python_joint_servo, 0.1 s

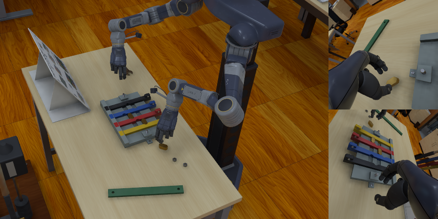R joints 68 53 -81 98 81 -77 -46, 438 -200 972, -1 0 -100, 36 93 0, 35, tips 14 22 124, 24 71 125, 7 71 126, -10 40 66, -22 39 59. L joints 48 74 -118 114 30 -90 120, 422 216 923, 0 0 -100, -76 -65 0, 33, tips 15 -23 124, 24 -71 125, 7 -71 125, -10 -40 66, -21 -39 59. Torso joints 665. Base. Camera 1056 1321 2307, -36 -63 -69, -89 45 5
right.servo_j([1.195, 0.931, -1.408, 1.718, 1.411, -1.338, -0.809])
right.gripper.move(0.035)
right.move_thumb(0.014, 0.022, 0.124)
right.move_index(0.024, 0.071, 0.125)
right.move_middle(0.007, 0.071, 0.126)
right.move_ring(-0.010, 0.040, 0.066)
right.move_little(-0.022, 0.039, 0.059)
left.servo_j([0.830, 1.292, -2.052, 1.988, 0.527, -1.578, 2.100])
left.gripper.move(0.033)
left.move_thumb(0.015, -0.023, 0.124)
left.move_index(0.024, -0.071, 0.125)
left.move_middle(0.007, -0.071, 0.125)
left.move_ring(-0.010, -0.040, 0.066)
left.move_little(-0.021, -0.039, 0.059)
torso.move(0.665)
base.move(0.000, 0.000, 0.000)

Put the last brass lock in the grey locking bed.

right.move_thumb(0.015, 0.021, 0.124)
right.move_index(0.024, 0.070, 0.125)
right.move_little(-0.021, 0.040, 0.059)
left.servo_j([0.837, 1.276, -2.069, 1.974, 0.507, -1.583, 2.120])
left.move_middle(0.007, -0.072, 0.125)
left.move_ring(-0.010, -0.040, 0.067)
left.move_little(-0.022, -0.039, 0.059)
